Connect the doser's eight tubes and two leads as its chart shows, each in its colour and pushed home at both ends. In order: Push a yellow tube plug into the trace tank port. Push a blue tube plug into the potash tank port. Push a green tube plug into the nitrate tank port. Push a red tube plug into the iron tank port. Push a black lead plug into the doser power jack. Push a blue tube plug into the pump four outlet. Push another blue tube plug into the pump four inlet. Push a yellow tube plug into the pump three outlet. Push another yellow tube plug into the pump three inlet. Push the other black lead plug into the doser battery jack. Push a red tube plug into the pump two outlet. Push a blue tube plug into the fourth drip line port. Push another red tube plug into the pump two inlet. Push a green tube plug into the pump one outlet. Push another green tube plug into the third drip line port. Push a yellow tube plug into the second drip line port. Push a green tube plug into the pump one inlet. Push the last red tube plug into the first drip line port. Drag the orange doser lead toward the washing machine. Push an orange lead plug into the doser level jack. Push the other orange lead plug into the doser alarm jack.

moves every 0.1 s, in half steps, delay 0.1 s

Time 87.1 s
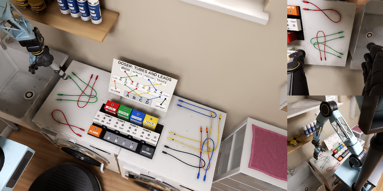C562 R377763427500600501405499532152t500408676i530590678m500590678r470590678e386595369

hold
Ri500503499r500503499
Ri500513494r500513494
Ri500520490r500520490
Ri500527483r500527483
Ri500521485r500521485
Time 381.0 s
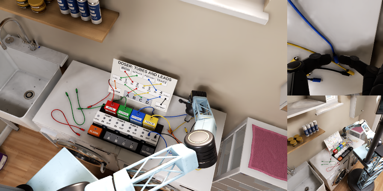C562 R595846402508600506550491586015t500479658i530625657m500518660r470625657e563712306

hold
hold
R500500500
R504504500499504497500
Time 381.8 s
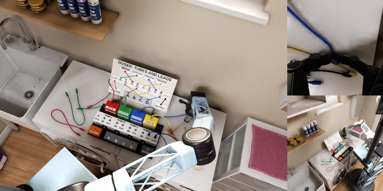C562 R596848402510599505555490583015t500479658i530625657m500518660r470625657e562712309

R505508496
R505508498
R505508498
R500500500
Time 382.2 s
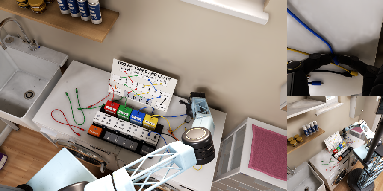C562 R598850402512599505556490582015t500479658i530625657m500518660r470625657e562713310

Rt500501500
hold
hold
hold
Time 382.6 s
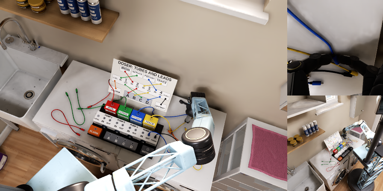C562 R598849402512599504556490582015t500480658i530625657m500518660r470625657e562713310

hold
hold
R500500500t500502500m500499500
Rt500505500m500495500
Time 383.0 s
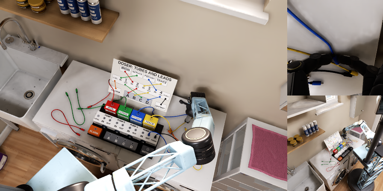C562 R598849402512599505556490582014t500480658i530625657m500518660r470625657e562713310

hold
Rt500504500m500495500
Rt500501499i500499501m500496498r500499501
Rt500507496i500494505m500488493r500494505
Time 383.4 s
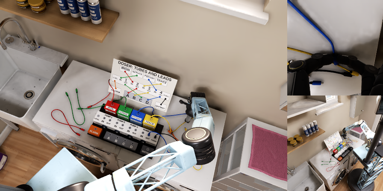C562 R598849402512599505556490582006t500484658i530625657m500513660r470625657e562713310

Rt500513492i500493506m500480487r500493506
Rt500514492i500492506m500478486r500492506
Rt500515491i500492506r500492506
Ri500492506m500477486r500492506
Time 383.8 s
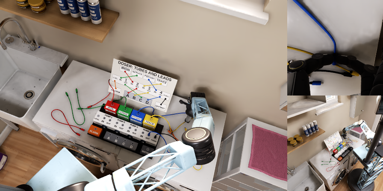C562 R598849402512599505556490582004t500484658i530617663m500512659r470617663e562713310

R500500500i500492505r500492505
R500496500t500515491i500492505m500477485r500492505
R500492500i500492505r500492505
R500486500t500516490i500492505r500492505
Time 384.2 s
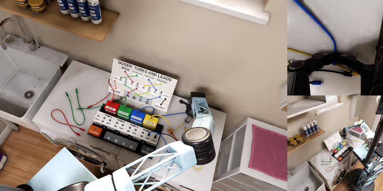C562 R598849402512599505556490582004t500485658i530607670m500512660r470607670e562713309

R500482500i500492505r500492505
R500478500i500493503r500493504
R500478500
R500486500
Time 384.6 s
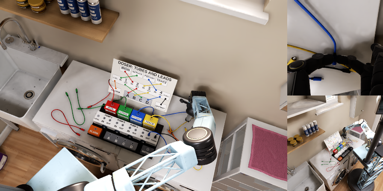C562 R597845402512599505556489582004t500485658i530597675m500512660r470598675e562710309

Ri500498501m500476484r500499500
R500500500
hold
R500494500499502502500r500498500
R498474499500506500500
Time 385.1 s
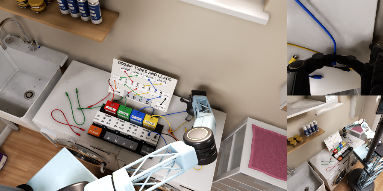C562 R598844402512599505556489582003t500485658i530595676m500512660r470596676e562709308

R497450494500512500500
R484438475500528500500
R471440454500544500500
R457450437500554500500
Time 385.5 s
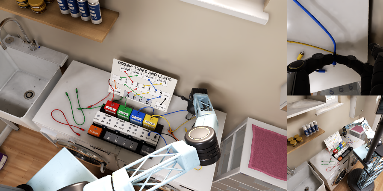C562 R596835400512599504564489576003t500485658i530595676m500512660r470594676e563701306

R450458426499558502500
R446462420499560502500e489414475
R448462421499562502500e484416480
R448462421498562503500e482420479
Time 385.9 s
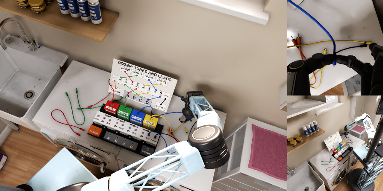C562 R586826385513599499589489544003t500485658i530595676m500512660r470594676e561682300

R445462422498560503500e480424478
R447464418499560502500
R445462422499560502500
R443464422496560503500
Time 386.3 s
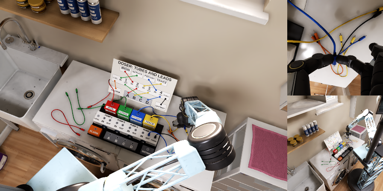C562 R575818368511599495599489501003t500485658i530595676m500512660r470594676e557664296

R438466431499560502500
R428474444503558499500
R423480462508554498500
R438490479510538494500
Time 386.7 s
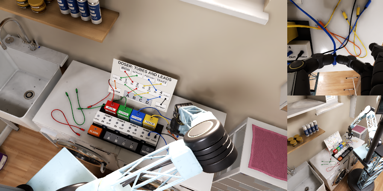C562 R562811354508599492591489459003t500485658i530595676m500512660r470594676e550649292

R461496492512524491500
R472498496512516491500
R472498496512514491500
R472496496513514489500
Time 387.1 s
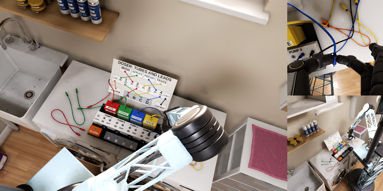C562 R552810351513599498579489440003t500485658i530595676m500512660r470594676e540640298

R475496495511514488500
R473498494510512490500e470484525
R475500495509512489500e498498499
R476502494509514489500e519510483
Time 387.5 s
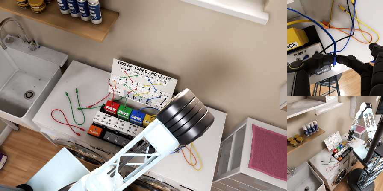C562 R547810350521598505572489431003t500485658i530595676m500512660r470594676e531634306

R477500496509514489500e529518477
R476498498510512490500e528516479
R469500494512512486500
R456502492517514477500
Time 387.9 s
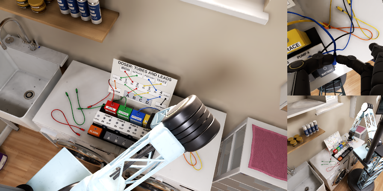C562 R542809349529595509564488424003t500485658i530595676m500512660r470594676e536637302

R447500493520514472500e526548524
R441498495522510469500e503548561
R440498496521504466500e494560586
R437498497522502464500
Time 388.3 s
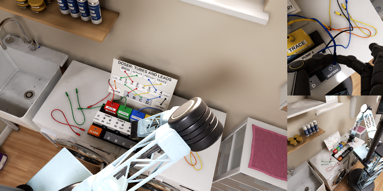C562 R532809348546587519555489417003t500485658i530595676m500512660r470594676e539644307

R440496505522500464500
R444492519523500463500
R446490532525500459500
R451492544526500457500
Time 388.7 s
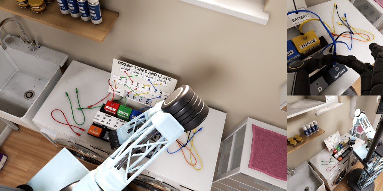C562 R521807350565569532552490415003t500485658i530595676m500512660r470594676e537662328

R460494556528500454500
R470502550524500456500
R482518529518500467500
R492528510514500476500
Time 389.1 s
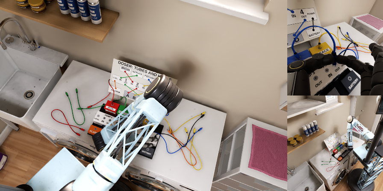C562 R511806362582538543549492413003t500485658i530595676m500512660r470594676e521690355

R499530502511500481500e442568550
R498530503511500481500e409546564
R494528506511500481500e387540568
R497532505511502481500e381548562
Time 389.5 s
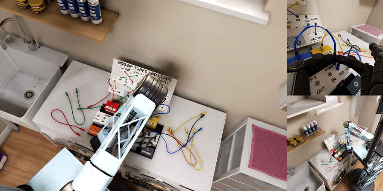C562 R511811363585525545548493413003t500485658i530595676m500512660r470594676e510700363

R504538505513502480500e375558556
R505544503514502478500e375574547
R503546502511502481500
R506544501e413554520
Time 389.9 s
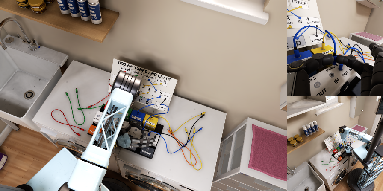C562 R511819364588508547548495412003t500485658i530595676m500512660r470594676e485712375

R512536500e428528515
R501518503e457510508
hold
hold
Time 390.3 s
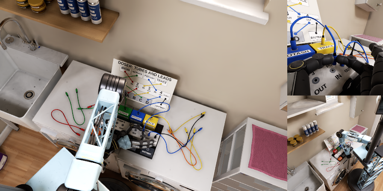C562 R512826364588503547547495412003t500485658i530595676m500512660r470594676e472720378

hold
R499498502500500500500
hold
R502498501
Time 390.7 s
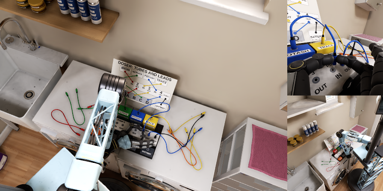C562 R512826364588504547547495412003t500485658i530595676m500512660r470594676e472720378

hold
hold
hold
R498502499
R496504500e484498505
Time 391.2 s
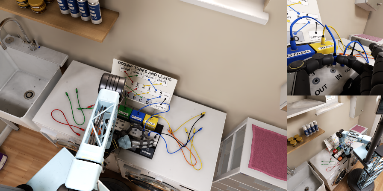C562 R512826364588504547547495412003t500485658i530595676m500512660r470594676e472720378

R495506502499502502500e468500505
R495508502e465500506
R497508501e466504504
R501508498500500500500e466506504
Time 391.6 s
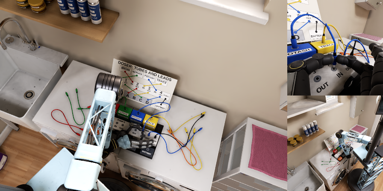C562 R511827365589504546546495411003t500485658i530595676m500512660r470594676e467720379

R502508501e469506503
R503510502e473504503
R503508502e474506502
R501508498e472510501
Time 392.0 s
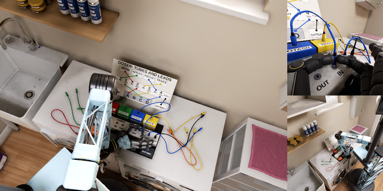C562 R512829365589504546546495412003t500485658i530595676m500512660r470594676e461721379

R497510496e471506502
R499510497e468510500
R499510497e468510500
R498512499e466512499
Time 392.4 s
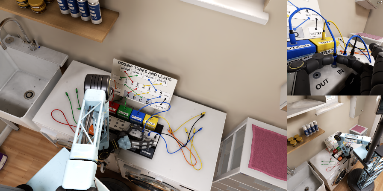C562 R512830364589504546546495412003t500485658i530595676m500512660r470594676e454723379

R498512499e466510499
R498514499e469512499
R498514499e473510499
R500510500e480510498
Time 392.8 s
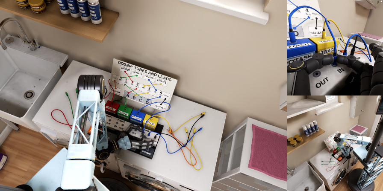C562 R512832364589504546546495412003t500485658i530595676m500512660r470594676e448724379

Re494506499
hold
hold
R500500500
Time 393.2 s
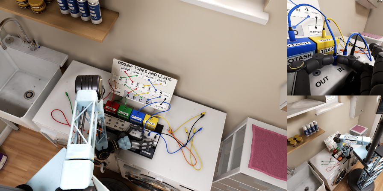C562 R512832364589504546546495411003t500485658i530595676m500512660r470594676e445724379

hold
hold
hold
hold
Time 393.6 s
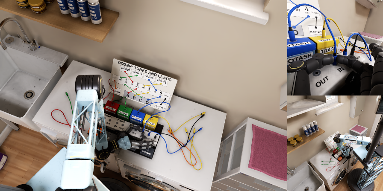C562 R512832364589505546546495411003t500485658i530595676m500512660r470594676e445724379

hold
hold
hold
Rt500513492m500479486
Rt500505497m500490495
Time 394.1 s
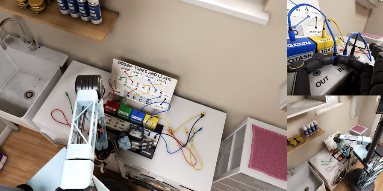C562 R512832364589505546546495411003t500485658i530595676m500512660r470594676e446724379

Rt500499500m500499500
Rm500501500
Rt500499500
Rt500499500m500502500
Rt500497500i500502499m500503500r500502499
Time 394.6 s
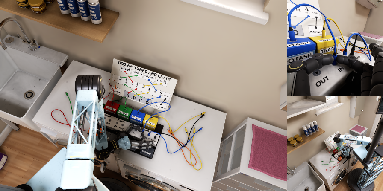C562 R512832364589505546546495411006t500484658i530595676m500513660r470594676e445724379

Rt500494500i500509496m500507500r500509496
Rt500494500i500518490m500507500r500519490
Ri500519489r500517490
Ri500516489m500502500r500516490
Ri500512490r500512491
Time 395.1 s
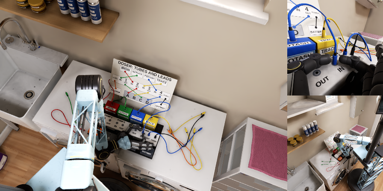C562 R512832364589505546546495411018t500478658i530611668m500520661r470610668e446724379

Ri500508493r500509493
Ri500506495r500504496
Rr500505496
R488498493
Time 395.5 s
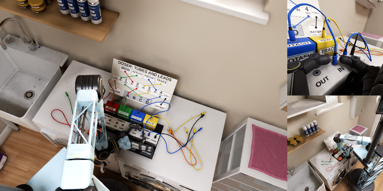C562 R512832364589505546546495411020t500477658i530623658m500520661r470620661e446724379

R472496484r500505496e461508496
R459480479r500502498e427490496
R452456476e429472495
R455432477499504502500r500501499
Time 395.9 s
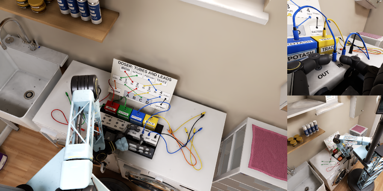C562 R505829361588505547547495412020t500477658i530624657m500520661r470623658e434721379

R465414481499510506500
R477406487497512510500r500503497
R497420496495516513500
R516434504495520518500
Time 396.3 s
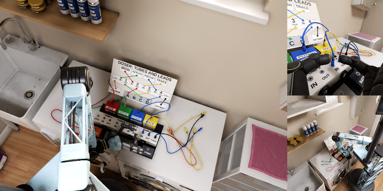C562 R499814358590509542543495410020t500477658i530624657m500520661r470623659e434704379

R527442508494522519500
R530444508494520519500t500501500m500498500r500502498
R532446509496520520500t500501499m500498499
R537448511497522521500t500503498i500496503m500495497r500500499
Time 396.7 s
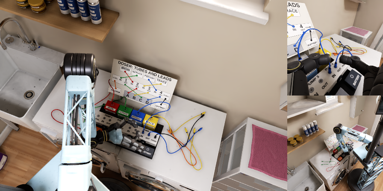C562 R504800359593525527529496404019t500478658i530624657m500520660r470622660e449670372

R545448514496522523500t500502500i500500499m500499500r500503497
R545448514496522523500t500501499i500500499m500498499r500503497
R545446514498522524500t500503499i500496503m500496499r500501499
R549444516500524525500t500500501i500501500m500501501r500503497
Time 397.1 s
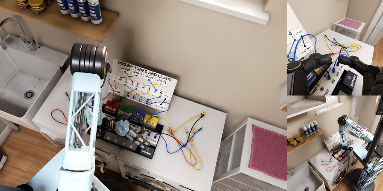C562 R512791361592538513516497401015t500479657i530623658m500517659r470620661e461651362

R551442515502524526500t500500501i500501500r500503497
R554440514501524528500i500503497r500503497
R559434517503528531500r500503497
R564428520505530532500
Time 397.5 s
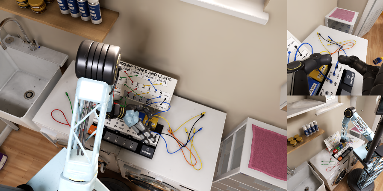C562 R524778364583556496497498400014t500480658i530623658m500518660r470617664e475624338

R571422521508532534500r500505496
R573420520510532535500i500501500r500506495
R566428516510530531500i500500501r500505496
R554442514509524525500i500500501r500505496
